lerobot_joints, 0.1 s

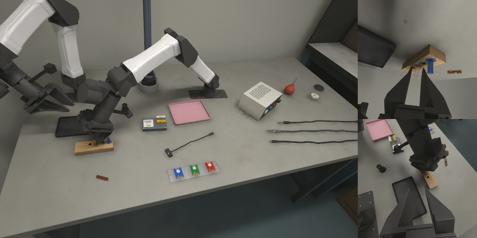R joints -36 -8 124 78 49 56, 275 -286 146, 25 63 -73, 97 -19 16, 33. L joints 61 46 63 33 90 0, 343 -202 40, 30 -53 -79, 87 49 0, 24. Camera 822 -47 646, -67 19 -72, 16 98 10
{"right_j1.pos": -36.4, "right_j2.pos": -7.9, "right_j3.pos": 123.6, "right_j4.pos": 77.8, "right_j5.pos": 49.0, "right_j6.pos": 56.2, "right_grip.pos": 44, "left_j1.pos": 60.6, "left_j2.pos": 46.4, "left_j3.pos": 63.3, "left_j4.pos": 32.7, "left_j5.pos": 89.8, "left_j6.pos": -0.2, "left_grip.pos": 32}

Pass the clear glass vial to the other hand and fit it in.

{"right_j1.pos": -36.4, "right_j2.pos": -7.9, "right_j3.pos": 123.6, "right_j4.pos": 77.8, "right_j5.pos": 49.0, "right_j6.pos": 56.2, "right_grip.pos": 44, "left_j1.pos": 60.6, "left_j2.pos": 42.1, "left_j3.pos": 65.4, "left_j4.pos": 34.7, "left_j5.pos": 89.8, "left_j6.pos": -0.2, "left_grip.pos": 32}
